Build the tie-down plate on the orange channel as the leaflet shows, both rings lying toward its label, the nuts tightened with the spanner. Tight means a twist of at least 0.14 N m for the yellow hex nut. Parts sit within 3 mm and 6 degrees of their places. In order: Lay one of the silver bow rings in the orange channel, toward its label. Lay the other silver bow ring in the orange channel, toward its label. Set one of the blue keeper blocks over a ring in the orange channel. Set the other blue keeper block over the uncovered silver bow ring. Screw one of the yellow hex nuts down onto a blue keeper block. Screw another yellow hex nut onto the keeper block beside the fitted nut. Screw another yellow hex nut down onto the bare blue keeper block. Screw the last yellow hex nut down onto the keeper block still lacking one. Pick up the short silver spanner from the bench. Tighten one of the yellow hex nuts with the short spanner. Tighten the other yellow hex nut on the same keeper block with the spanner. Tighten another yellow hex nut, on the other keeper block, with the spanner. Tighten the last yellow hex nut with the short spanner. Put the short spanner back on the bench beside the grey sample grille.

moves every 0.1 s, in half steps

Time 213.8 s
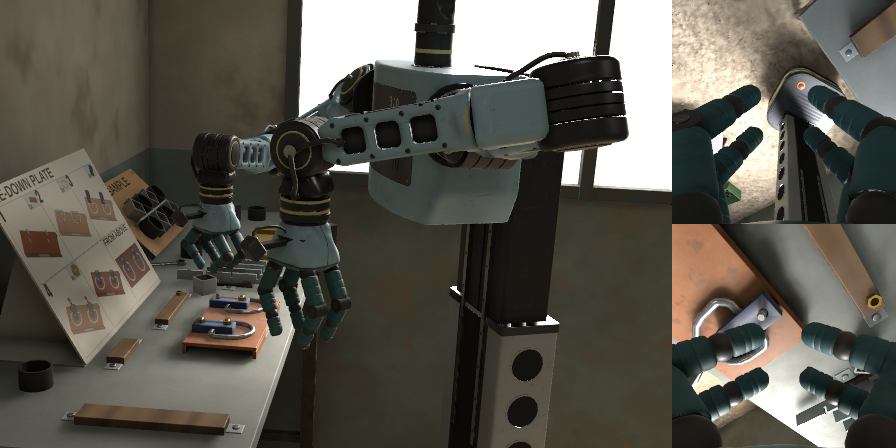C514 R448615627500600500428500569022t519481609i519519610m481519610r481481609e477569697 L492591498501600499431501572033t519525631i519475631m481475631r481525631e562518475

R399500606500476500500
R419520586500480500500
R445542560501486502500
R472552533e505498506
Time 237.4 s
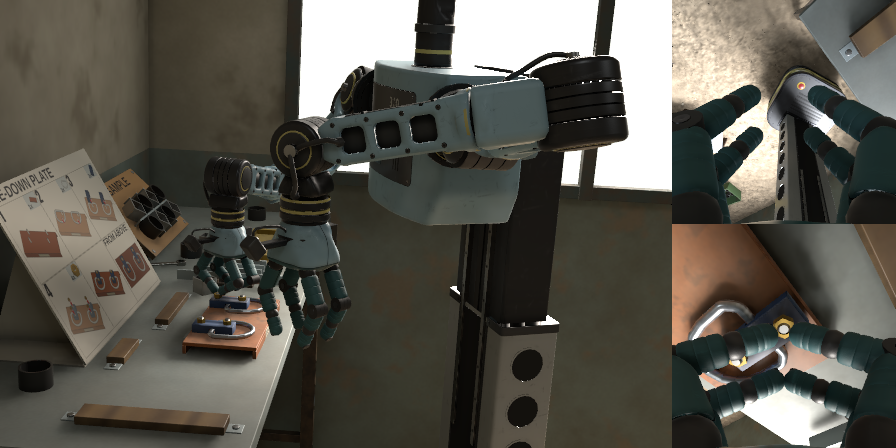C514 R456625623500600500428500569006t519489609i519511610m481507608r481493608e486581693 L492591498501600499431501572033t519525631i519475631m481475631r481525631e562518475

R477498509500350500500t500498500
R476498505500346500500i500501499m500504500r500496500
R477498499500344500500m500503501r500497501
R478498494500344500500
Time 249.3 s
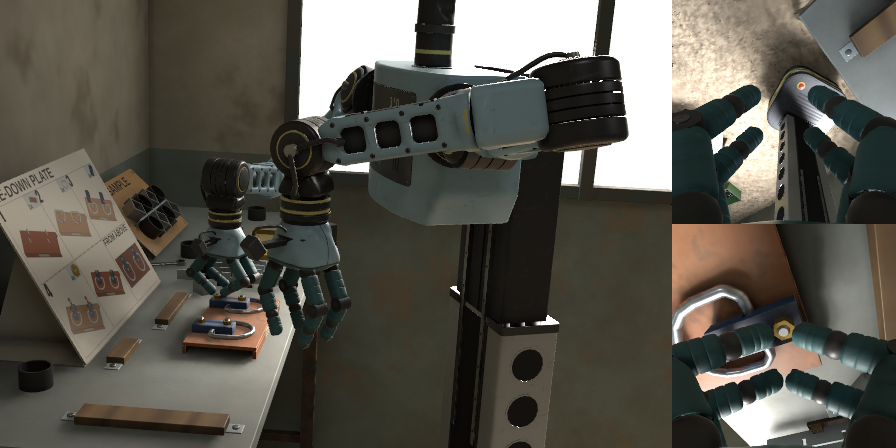C514 R454625624499600500410499545010t519486609i519513609m481509607r481492608e484579694 L492591498501600499431501572033t519525631i519475631m481475631r481525631e562518475

R478498504499346498500m500505501r500495501
R477500499499344498500r500496501
R478498494500344500500m500503502
R480498490500344500500
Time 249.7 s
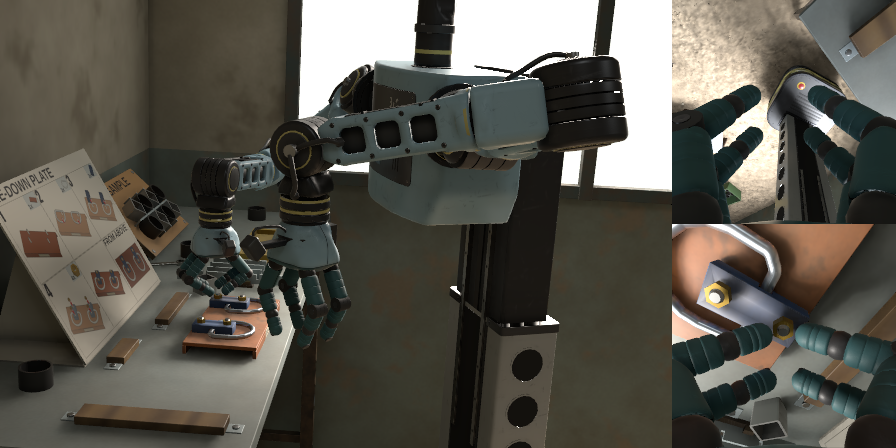C514 R450625624500600500415500448013t519485609i519515609m481514608r481487608e479574695 L492591498501600499431501572033t519525631i519475631m481475631r481525631e562518475

R484498485500344500500i500499500m500501501
R489500481500344500500
R495500479500344500500
R498500477498344501500
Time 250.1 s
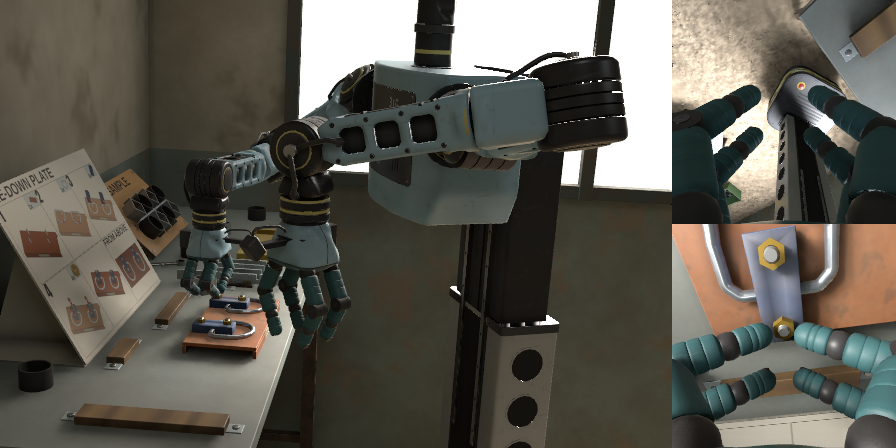C514 R448625621500600500476500403013t519485609i519514609m481514609r481486609e475571693 L492591498501600499431501572033t519525631i519475631m481475631r481525631e562518475

R503498478498344501500
R509498478500344500500
R516498481500344500500
R518500484500346500500
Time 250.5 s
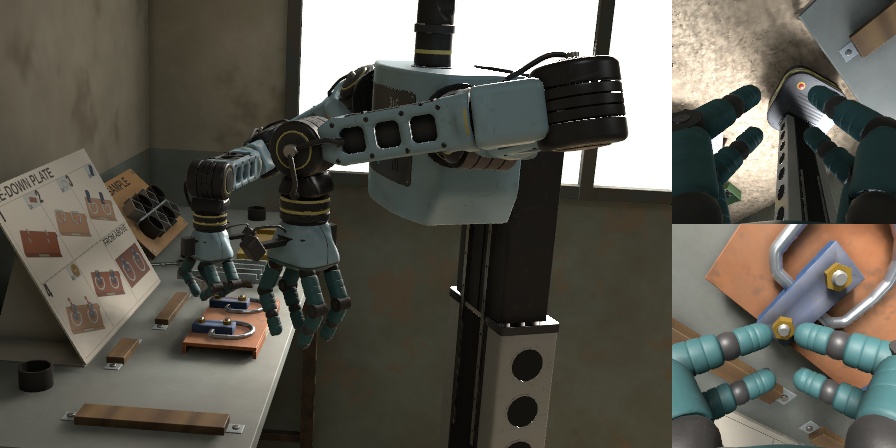C514 R449625617500600500570500428012t519485609i519514609m481514609r481486609e471569691 L492591498501600499431501572033t519525631i519475631m481475631r481525631e562518475

R521500487500346500500
R524500492500344500500e484476499
R526500498500344500500
R525500504500352500500
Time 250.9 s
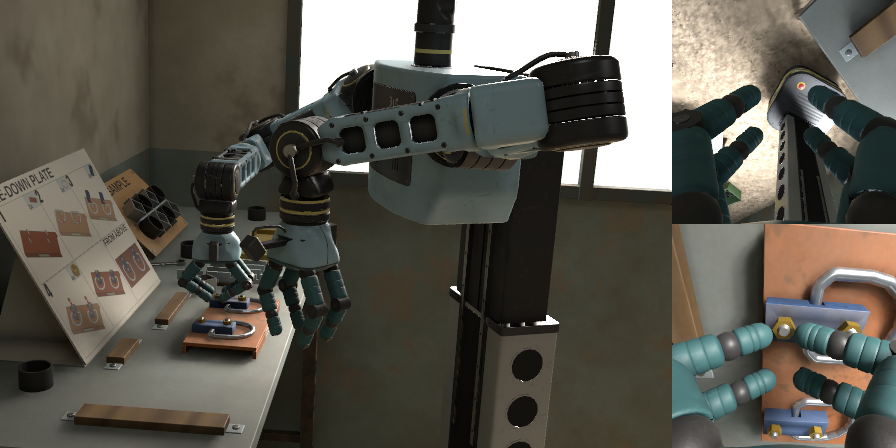C514 R453625615500600500600500509012t519485609i519514609m481514609r481486609e469565690 L492591498501600499431501572033t519525631i519475631m481475631r481525631e562518475

R518500504500394500500
hold
hold
hold
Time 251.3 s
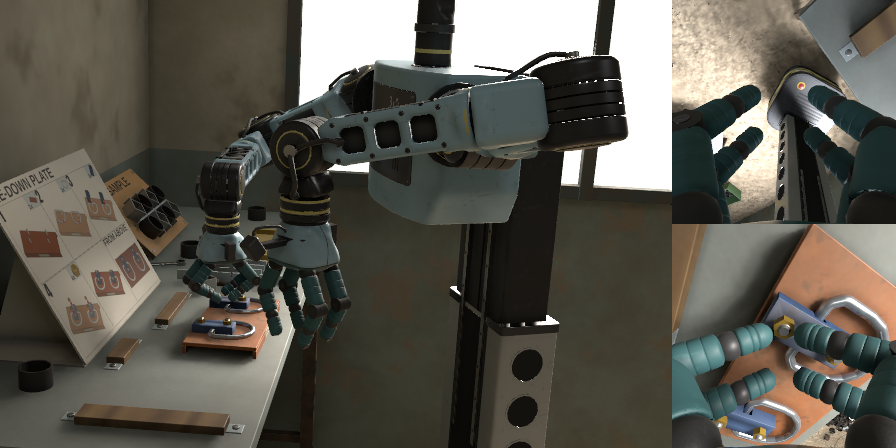C514 R454626616500600500590500543012t519485609i519514609m481514609r481486609e468564691 L492591498501600499431501572033t519525631i519475631m481475631r481525631e562518475

hold
R501498502500500500500
hold
R501498502500504500500t500505500i500495500m500495500r500504501
R501500502500514500500
R496500501500544500500t500505500i500495500m500495500r500505500
R489500498500588500500t500505500i500495500m500495500r500505500
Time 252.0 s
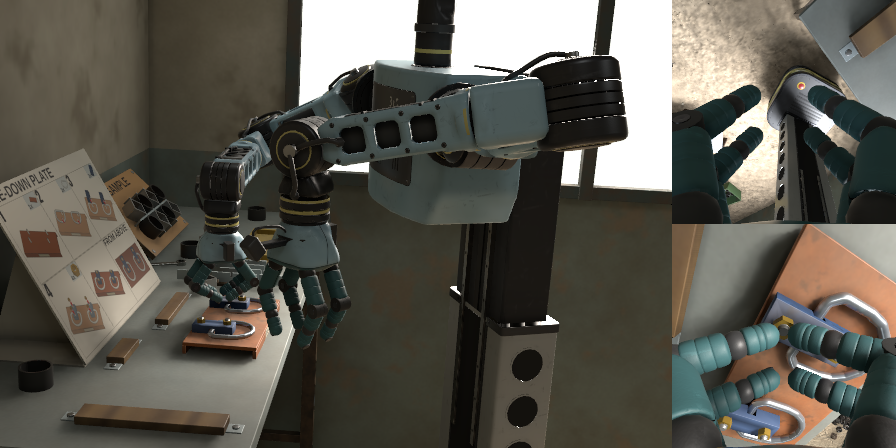C514 R454625616500600500593500536004t519490609i519510609m481510609r481490609e468564691 L492591498501600499431501572033t519525631i519475631m481475631r481525631e562518475

R483500500500626500500t500500499i500500499m500495500r500505500
R478502504500646500500t500501499i500499499m500497500r500503500
R479502508498654501500t500503498i500496497m500499498r500501498
R481500514498656501500t500504497i500494496m500497496r500503496
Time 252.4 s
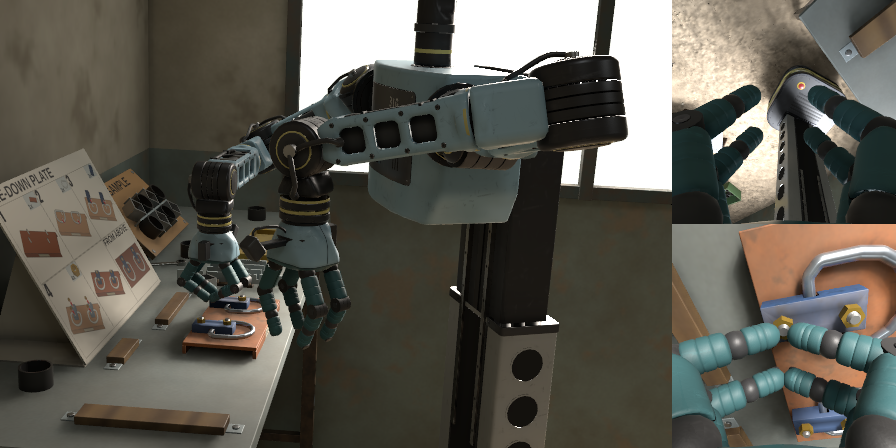C514 R450625616500600500592500461004t519490609i519510609m481507609r481493609e469567690 L492591498501600499431501572033t519525631i519475631m481475631r481525631e562518475

R484500519500656500500t500505497i500492495m500495495r500505495
R488500521500656500500
R493500525500656500500m500496497r500504497
R497500527500656500500
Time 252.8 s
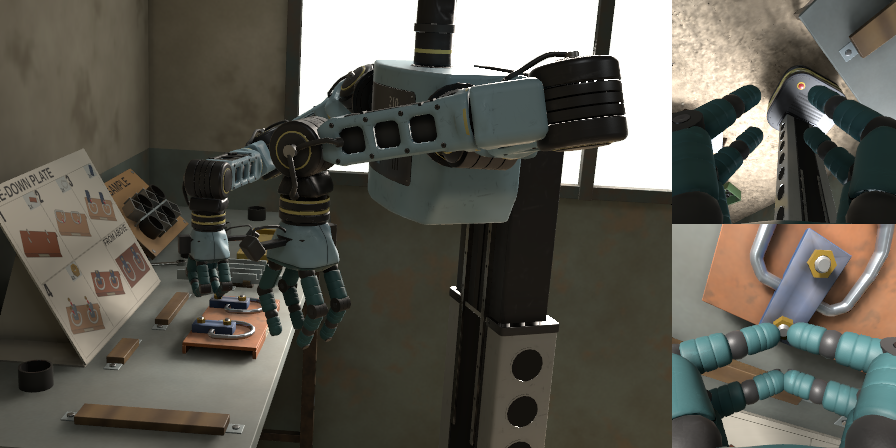C514 R448625619500600500527500404003t519490609i519510609m481506607r481494607e473570691 L492591498501600499431501572033t519525631i519475631m481475631r481525631e562518475

R503500528500654500500e522510516
R509500526500654500500e522510516
R514500522500656500500
R518502521500656500500
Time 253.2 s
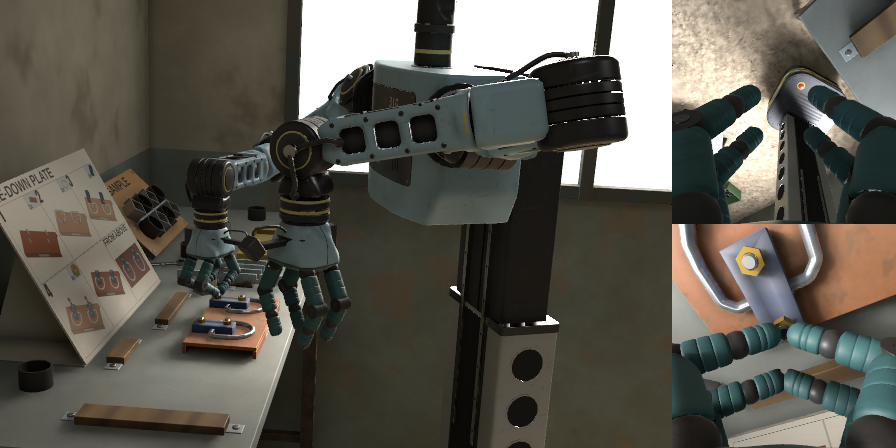C514 R449625623500600499442500419003t519491609i519510610m481506607r481494607e477572694 L492591498501600499431501572033t519525631i519475631m481475631r481525631e562518475

R522502516500656500500
R524500512500656500500
R526500505502656499500
R526500501500654500500
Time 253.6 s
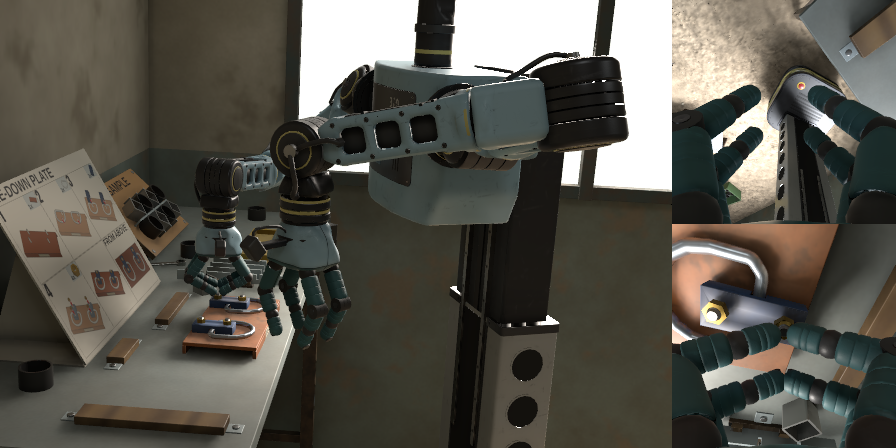C514 R452625624500600500400500495003t519491609i519510610m481506607r481494607e482576695 L492591498501600499431501572033t519525631i519475631m481475631r481525631e562518475

R526500495500654500500
R523502491500656500500
R520502490499630498500e523534478
R512500493499582498500
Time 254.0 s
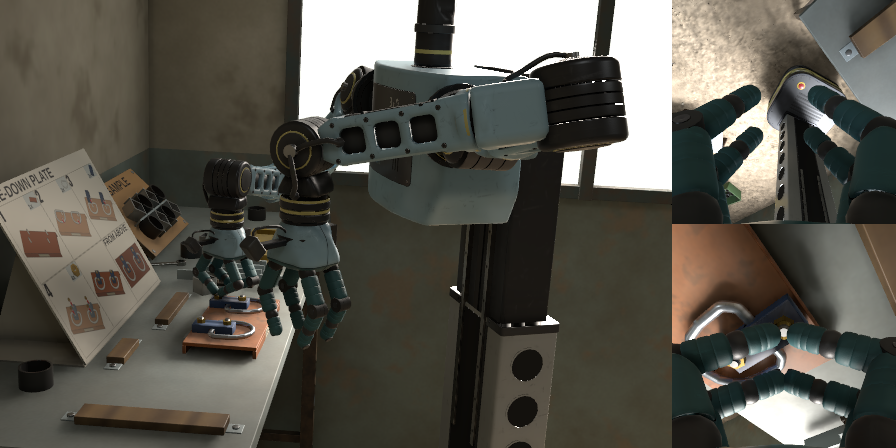C514 R455625623500600500425500566003t519491609i519510610m481506607r481494607e487582692 L492591498501600499431501572033t519525631i519475631m481475631r481525631e562518475

hold
hold
hold
hold
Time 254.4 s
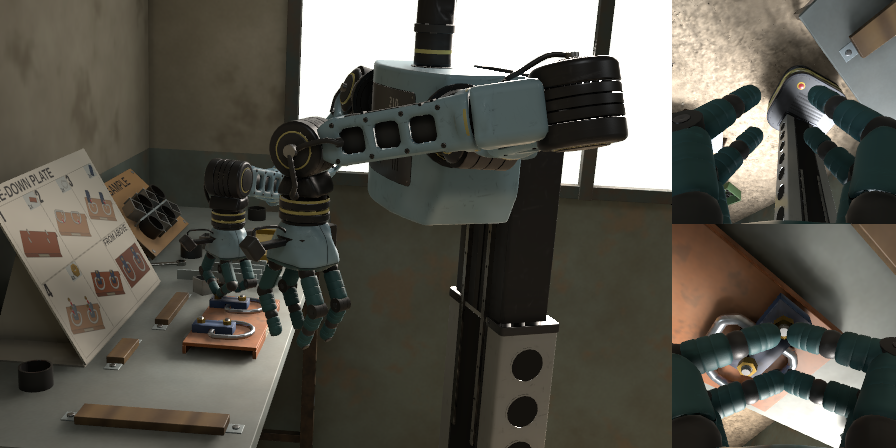C514 R456625622500600500444500583003t519490609i519510610m481506607r481494607e487583692 L492591498501600499431501572033t519525631i519475631m481475631r481525631e562518475

R502500503500490500500t500504497i500494496m500497498r500503498
R499500506500474500500t500501499i500498498m500499499r500501499
R495500511500438500500t500499500i500501500m500501500r500499500
R489500513500400500500t500496500i500504500m500503500r500497500
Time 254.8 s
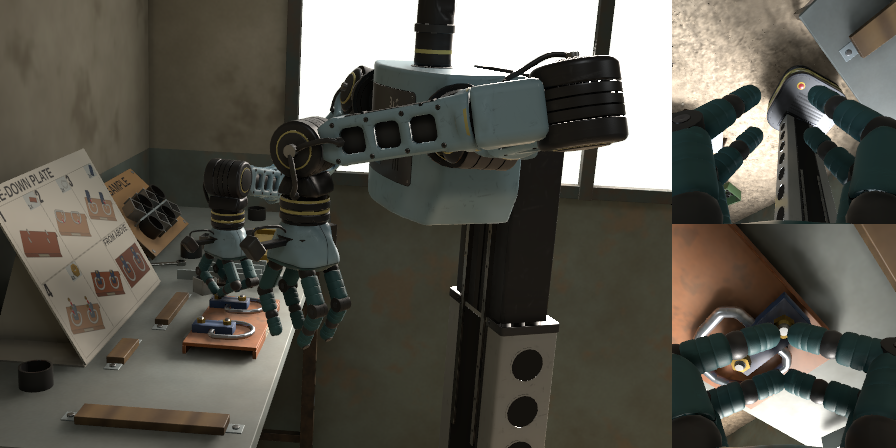C514 R456625623500600500429500570004t519490609i519510609m481507608r481493608e486582692 L492591498501600499431501572033t519525631i519475631m481475631r481525631e562518475

R485498513500376500500t500495500i500505500m500505500r500495500
R480498510500366500500m500505500r500495500
R479498505500362500500m500505501r500496501
R480500503498362501500r500497501
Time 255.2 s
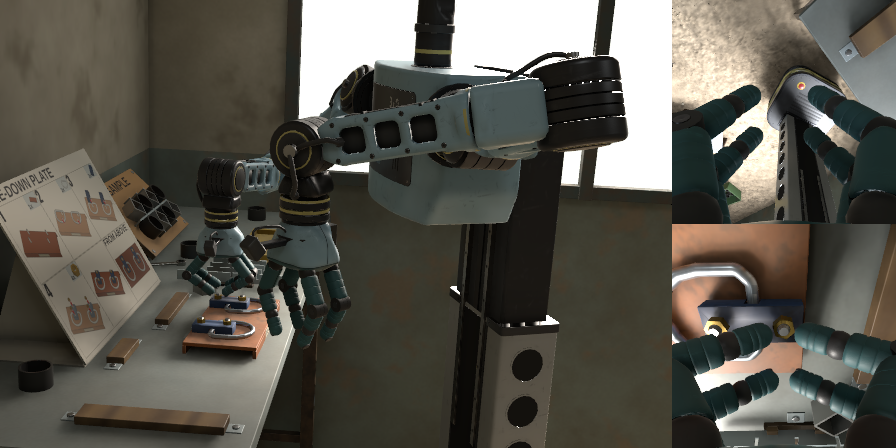C514 R453625625500600500401500511013t519485609i519514609m481512608r481488608e482577695 L492591498501600499431501572033t519525631i519475631m481475631r481525631e562518475

R480500497498362501500r500498501
R481500494498362501500m500502501r500498501
R483498490500362500500
R485498486500362500500
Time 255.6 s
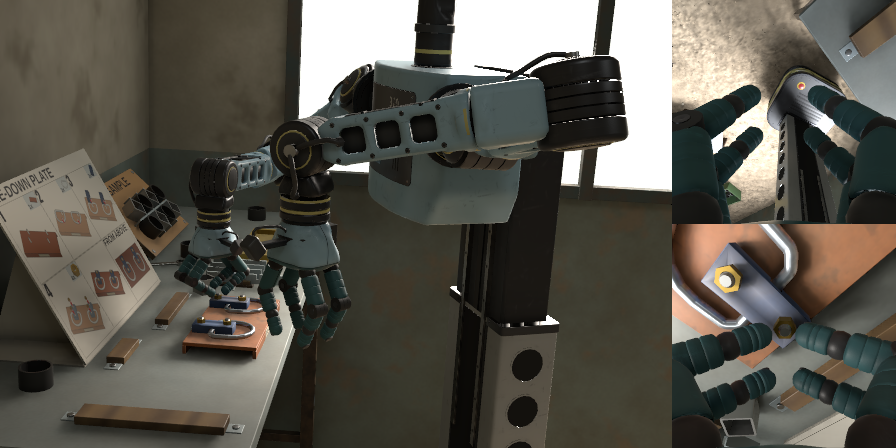C514 R449626623500600500429500429013t519485609i519515609m481514609r481486609e478573695 L492591498501600499431501572033t519525631i519475631m481475631r481525631e562518475

R490498483500362500500
R494500482500370500500i500499500
R498500487500406500500
R498500494500448500500
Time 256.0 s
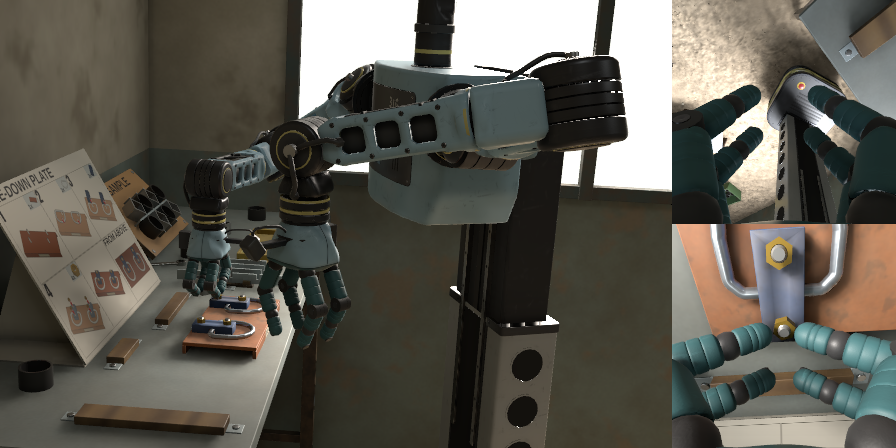C514 R448626620500600500488500401013t519485609i519514609m481514609r481486609e474571693 L492591498501600499431501572033t519525631i519475631m481475631r481525631e562518475

hold
hold
hold
hold
R504500502500510500500t500505500i500495500m500495500r500505500
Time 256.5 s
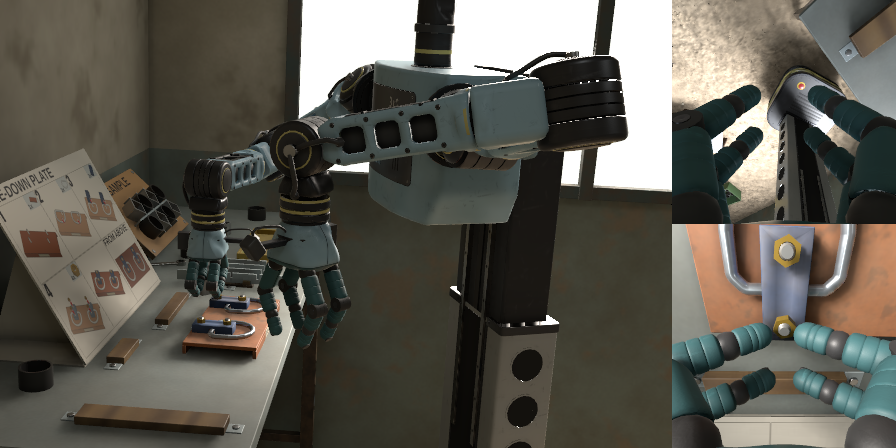C514 R447626620500600500493500400013t519485609i519514609m481514609r481486609e474571692 L492591498501600499431501572033t519525631i519475631m481475631r481525631e562518475

R504500505500526500500
R505500511500566500500t500505500i500495500m500495500r500505500
R507500517500606500500t500505500i500495500m500495500r500505500
R513500521500634500500t500501500i500499500m500495500r500505500e521510515
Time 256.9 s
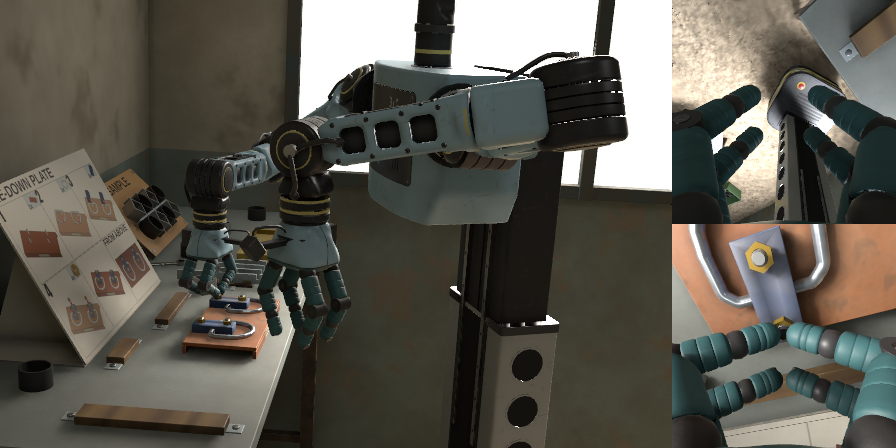C514 R448625621500600500463500407003t519490610i519510610m481509609r481491609e475572693 L492591498501600499431501572033t519525631i519475631m481475631r481525631e562518475

R517502520500646500500m500495500r500505500e522512513
R519502516500652500500t500502498i500496497m500499499r500501499
R522502513500652500500t500504497i500493495m500497497r500503497
R524502509500652500500t500506496i500491494m500495495r500505495
